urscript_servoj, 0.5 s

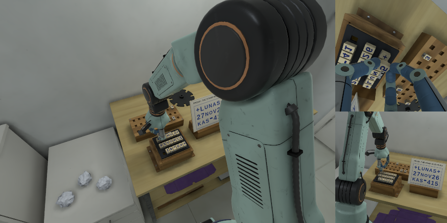R joints -6 18 114 -3 35 8, 445 47 132, 10 0 -100, 100 1 10, 12, tips 0 -29 147, 6 2 147, -6 2 147. Torso joints 275. Base. Camera 46 177 705, 63 -28 -73, -41 -91 0
servoj([-0.1093, 0.3109, 1.9924, -0.0439, 0.6038, 0.1367])
rq_move(234)
set_thumb([0.000, -0.029, 0.147])
set_index([0.006, 0.002, 0.147])
set_middle([-0.006, 0.002, 0.147])
set_torso([0.275])
set_base([0.000, 0.000, 0.0000])

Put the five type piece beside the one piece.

servoj([-0.1447, 0.2141, 2.2200, -0.0630, 0.4814, 0.1902])
rq_move(238)
set_thumb([0.000, -0.021, 0.144])
set_index([-0.007, -0.004, 0.140])
set_middle([0.008, -0.004, 0.139])
